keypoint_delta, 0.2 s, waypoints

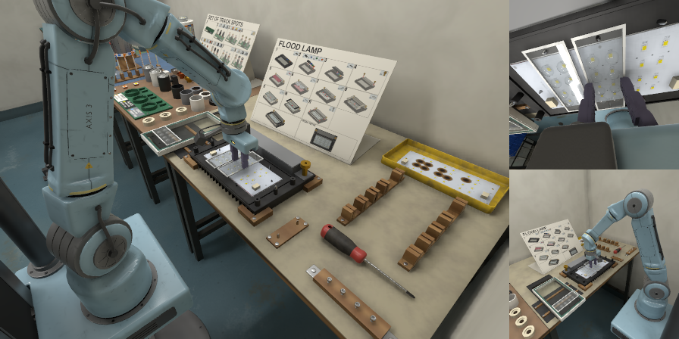R -64 444 636, 0 100 0, 62 0 -78, 35. Base. Camera 499, -2 61 79, 100 3 0

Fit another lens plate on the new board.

R500506500521500473479500527 B500501500
